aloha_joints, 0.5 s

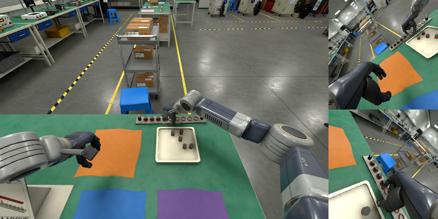R joints 22 72 -85 69 62 -52 16, 619 -26 57, 0 0 -100, 83 56 0, 15, tips 15 26 124, 15 68 125, 6 44 74, -10 40 66, -21 39 59. L joints 86 96 -86 140 65 -67 61, 357 241 173, 0 0 -100, -100 0 0, 42, tips 15 -18 125, 23 -75 125, 6 -75 125, -10 -40 66, -21 -39 60. Torso joints 524. Base. Head 0 43. Camera 116 1 611, 73 0 -68, 0 -100 0
[1.503, 1.675, -1.507, 2.444, 1.126, -1.175, 1.072, 0.43, 0.015, -0.018, 0.125, 0.023, -0.075, 0.125, 0.006, -0.075, 0.125, -0.010, -0.040, 0.066, -0.021, -0.039, 0.060, 0.378, 1.256, -1.483, 1.198, 1.076, -0.903, 0.283, 0.16, 0.015, 0.026, 0.124, 0.015, 0.068, 0.125, 0.006, 0.044, 0.074, -0.010, 0.040, 0.066, -0.021, 0.039, 0.059, 0.524, 0.000, 0.000, 0.000, 0.000, 0.750]

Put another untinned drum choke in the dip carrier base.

[1.502, 1.674, -1.511, 2.443, 1.122, -1.175, 1.073, 0.43, 0.015, -0.018, 0.125, 0.024, -0.075, 0.125, 0.006, -0.075, 0.125, -0.010, -0.040, 0.066, -0.021, -0.039, 0.060, 0.525, 1.213, -1.546, 1.393, 1.057, -0.899, 0.263, 0.15, 0.015, 0.026, 0.124, 0.015, 0.067, 0.125, 0.006, 0.043, 0.074, -0.010, 0.040, 0.066, -0.021, 0.039, 0.059, 0.524, 0.000, 0.000, 0.000, 0.002, 0.750]
